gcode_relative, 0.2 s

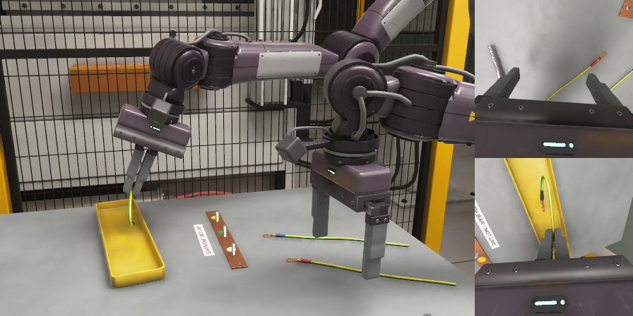R 709 -189 98, 37 -6 -93, 91 -14 38, 3. L 470 58 66, 0 0 -100, 0 -100 0, 110. Camera 786 521 345, -33 -90 -28, -94 34 0

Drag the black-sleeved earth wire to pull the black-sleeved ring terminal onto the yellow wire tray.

T1 G91 G1 X-0.2 Y0.0 Z-6.0 A0.0 B0.0 C0.0 S0.0
